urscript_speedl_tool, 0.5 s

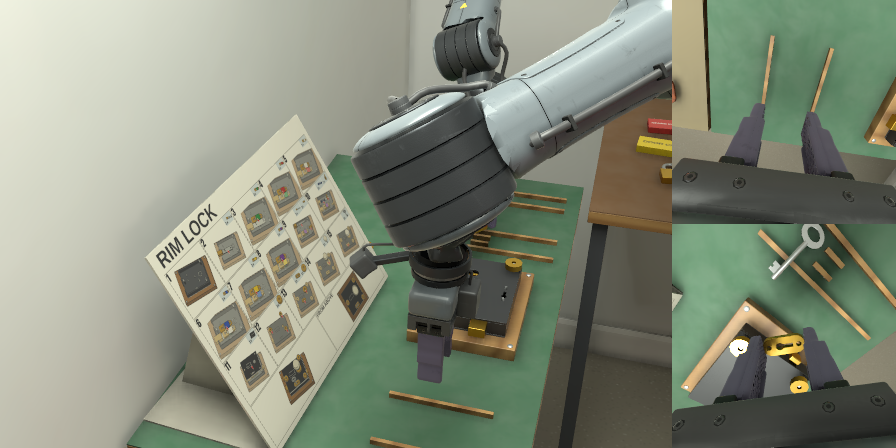R 209 736 1213, 0 100 0, 84 0 54, 40. L 107 696 836, 0 100 0, 31 0 95, 40. Base. Camera 826, -1 52 86, 100 2 0

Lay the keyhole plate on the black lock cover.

speedl(in_tool([-0.218, -0.093, 0.012, -0.01, 0.01, -1.18]), a=5) # right
rq_move(251) # right
speedl(in_tool([0.000, 0.000, 0.000, 0.00, 0.00, 0.00]), a=5) # left
rq_move(147) # left
set_base([0.000, 0.000, 0.000])
